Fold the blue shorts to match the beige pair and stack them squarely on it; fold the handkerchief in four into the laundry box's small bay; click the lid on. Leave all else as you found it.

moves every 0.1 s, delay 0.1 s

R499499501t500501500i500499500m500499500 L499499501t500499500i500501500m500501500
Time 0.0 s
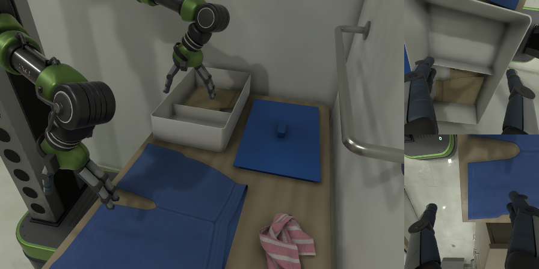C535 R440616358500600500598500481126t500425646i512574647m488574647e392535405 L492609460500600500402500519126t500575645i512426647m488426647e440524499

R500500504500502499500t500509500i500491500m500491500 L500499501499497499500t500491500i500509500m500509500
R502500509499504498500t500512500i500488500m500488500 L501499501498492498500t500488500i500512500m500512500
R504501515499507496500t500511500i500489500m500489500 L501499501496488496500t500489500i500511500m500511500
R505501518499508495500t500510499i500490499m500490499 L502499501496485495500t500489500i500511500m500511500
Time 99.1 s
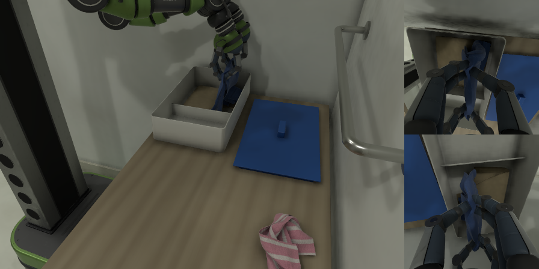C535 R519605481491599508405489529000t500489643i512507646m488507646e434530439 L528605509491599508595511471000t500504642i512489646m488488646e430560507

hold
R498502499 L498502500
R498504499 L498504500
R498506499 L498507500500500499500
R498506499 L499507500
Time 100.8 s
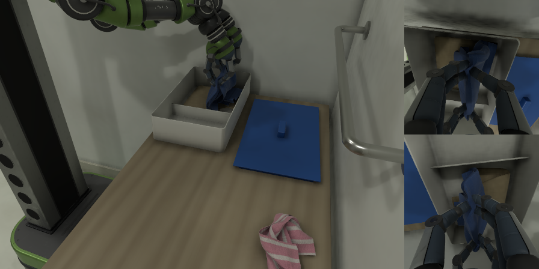C535 R513611483496600506405495529000t500489643i512507646m488507646e428536438 L522611511496600507596505471000t500504642i512489646m488488646e421562508

R488500503499500496500 L488500504499501496500
R487500503499500496500 L488500504499500496500
R487500503499500496500 L487500503499500496500
R487501503499500496500 L487500503499500496500
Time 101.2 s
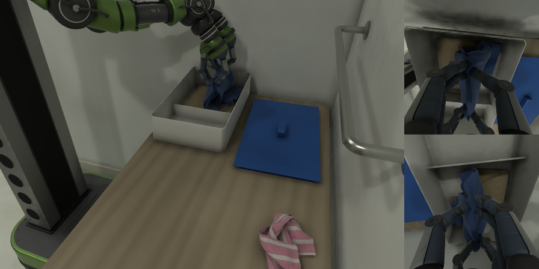C535 R510611484501600505404499529000t500489643i512507646m488507646e422540437 L518612512501600506596501471000t500504642i512489646m488488646e414563507

R488501503499500496500 L488501503499500496500
R488501503498501496500 L489501504498500496500
R489502503498501494500 L488502504498500494500
R488503503497500493500 L489503503498501493500
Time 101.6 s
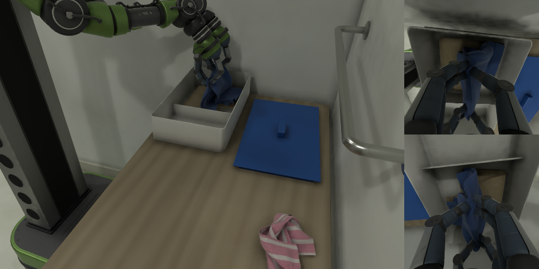C535 R506612486506600503405505530000t500489643i512507646m488507646e418544437 L515612513506600504596495471000t500504642i512489646m488488646e408563507

R488504503498500492500 L488505503498501492500
R488505502498500492500 L489505503498501492500
R490506502498500492500 L489506503498500492500
R490507502497501493500 L490507503498500493500
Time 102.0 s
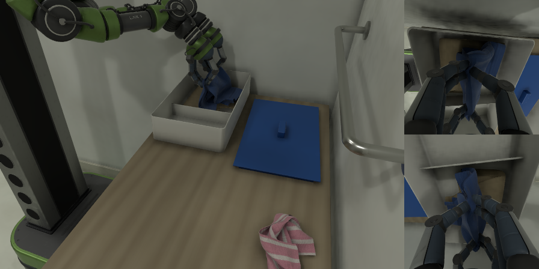C535 R502614486516599501406515530000t500489643i512507646m488507646e412547436 L511614514516599501594485470000t500504642i512489646m488488646e400563506

R491507502497501493500 L491507502497500493500
R491507502498501493500 L492507502497501493500
R492507501498500493500 L492507502498501493500
R493506501498500493500 L493506502498500493500
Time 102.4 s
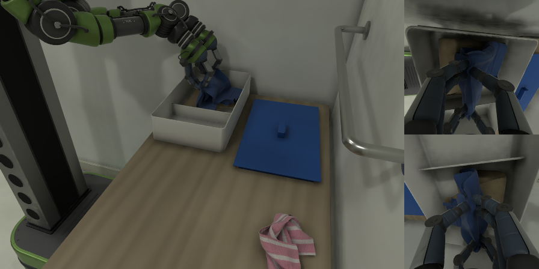C535 R500617487524597498407523530000t500489643i512507646m488506646e409549436 L509617515524597498593477470000t500504642i512489646m488488646e394562504

R494507501498500493500 L494506501498500493500
R494507501498500494500 L494507501498500494500
R494507501498500494500 L495507501498500494500
R495507501498500494500 L495507501498500494500
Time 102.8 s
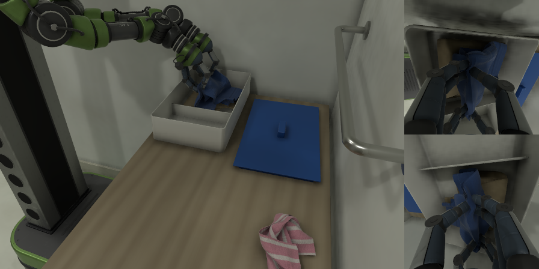C535 R498619488531595495409531529000t500489643i512507646m488506646e406550436 L507619515531595496591469471000t500504642i512489646m488488646e390561503

R495507501498501495500 L496506502499500494500
R495506501499501495500 L495506501499501495500
R496505500499501495500 L496506501499501495500
R496506499499500496500 L496505501499500496500
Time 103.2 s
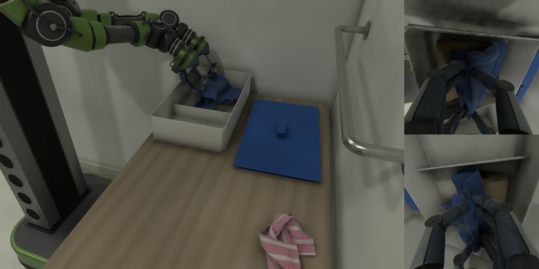C535 R497622488537593494412537529000t500489643i512507646m488506646e405550437 L506622516537593494588463471000t500504642i512489646m488488646e388561501

R498504500499500497500
hold
L499500500500500499500
R499499499
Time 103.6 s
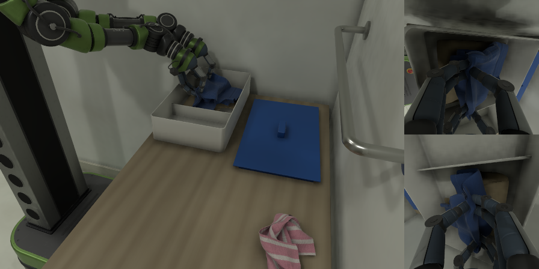C535 R497623488539592493413539529000t500489643i512507646m488506646e405550437 L505623516539592494587461471000t500504642i512489646m488488646e387560501

hold
hold
R498498499501500502500 L499497500500500502500
R497497500501500503500 L498496500501500504500
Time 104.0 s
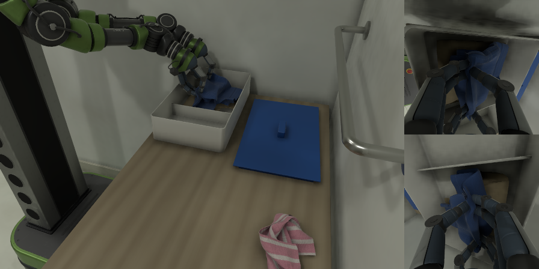C535 R497623488538592493412539529000t500489643i512507646m488506646e405550437 L505623516539592494588461471000t500504642i512489646m488488646e387560501

R497496500502500505500 L498495500501500506500
R496496500502500507500 L497496500502500507500
R496495500503500508500 L496495500502500507500
R495496500503500508500 L495496501503500508500
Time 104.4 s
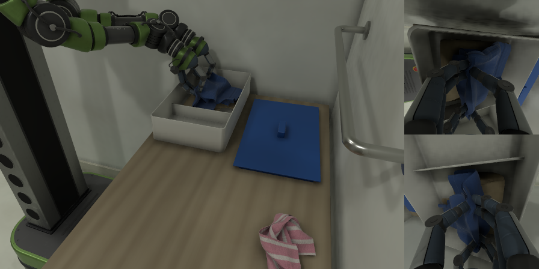C535 R496622489531595495410531530000t500489643i512507646m488506646e405550436 L505622516531595496590469471000t500504642i512489646m488488646e389561502

R494496501503499508500 L494496501503500509500
R493497501503499508500 L494497502503500509500
R494497501503499508500 L495497501503500508500
R494497501503500508500 L495497502503500507500
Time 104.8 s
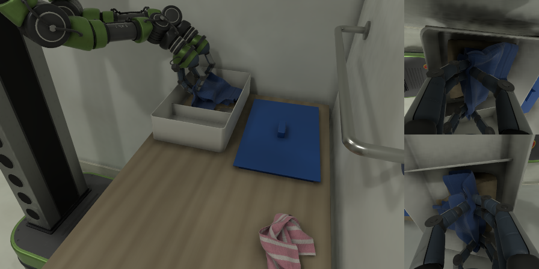C535 R494621489521598499407521530000t500489643i512507646m488506646e406550436 L503621517521598499593479470000t500504642i512489646m488488646e391561503

R494498501503500507500 L494498502502499507500
R495498501502500506500 L494499502502499506500
R496499500 L496499501
L498499500501500502500
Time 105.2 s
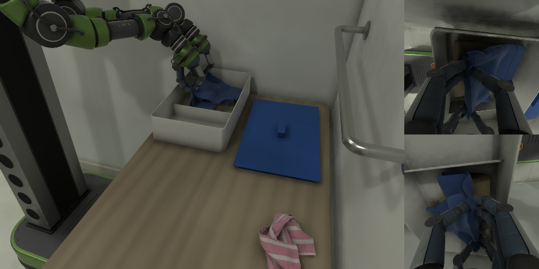C535 R492621490514599501406513530000t500489643i512507646m488507646e407550436 L501621517514599501595487470000t500504642i512489646m488488646e392561504

hold
hold
hold
hold
R499500499501500502500 L499500500501500501500
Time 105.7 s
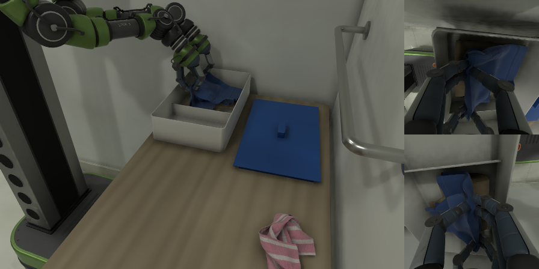C535 R492621490514599501405513530000t500489643i512507646m488507646e407550435 L501621517513599501595488470000t500504642i512489646m488488646e392562504

R499501499501500504500 L499500500501500503500
R500502499502500505500 L499501500502500505500
R500503499502500506500 L499502500502500506500
R500503499503499506500 L499503499503500507500
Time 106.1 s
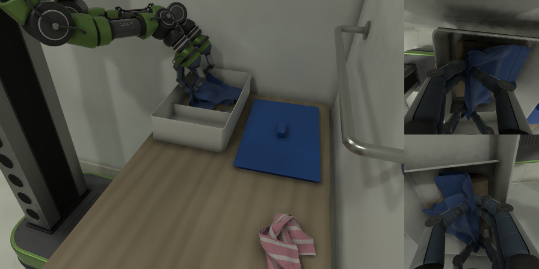C535 R492622490508600503405507530000t500490643i512507646m488507646e409549436 L501621517508600503595493470000t500504642i512489646m488488646e395562504

R499503500503499507500 L499504499503499507500
R499504500503499507500 L500504499503500507500
R499505499503500508500 L499505500503500508500
R500506499503500508500 L499506500502500508500
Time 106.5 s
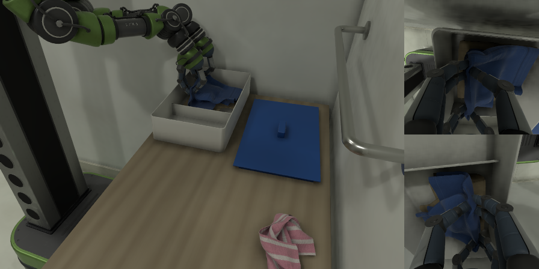C535 R492623490499600506404498529000t500490643i512507646m488507646e412547436 L501623517499600506595503470000t500504642i512489646m488488646e399562506

R500506499503500509500 L500506499503499508500
R500506499503499508500 L499506499503499508500
R499506499503499508500 L500505499503499508500
R499506499503500507500 L499506500502500507500
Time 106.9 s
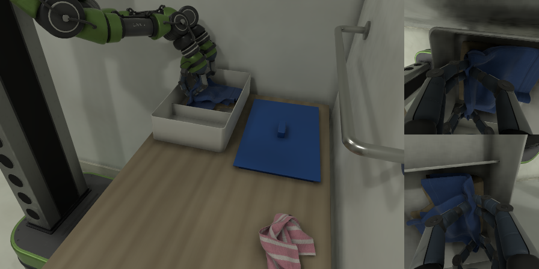C535 R492626490489599509405487528000t500490643i512507646m488507646e417544438 L501626517489599509595513471000t500504642i512489646m488488646e404563507

R498506499502500507500 L499506500502500506500
R499505499502500506500 L499506500502500506500
R499505499502500505500 L499505499502500505500
hold
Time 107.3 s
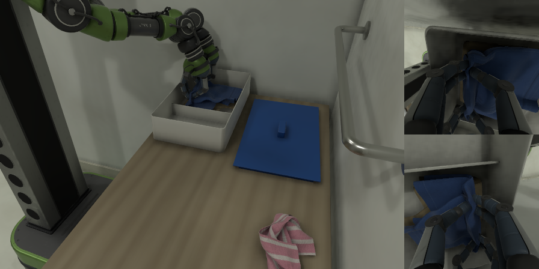C535 R492628490481598511406479528000t500490643i512507646m488507646e421541439 L500628517482598511594521472000t500503642i512489646m488488646e408563507

hold
L499500500500500501500
R499499500500500500500
hold
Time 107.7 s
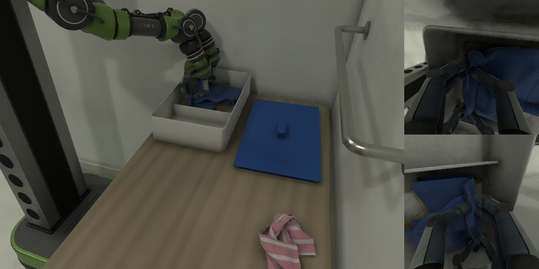C535 R492628490480597512407478528000t500490643i512507646m488507646e421540439 L500628517480597511593522472000t500503642i512489646m488488646e409563507

L499499500
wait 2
R498499499
hold
Rt500528483
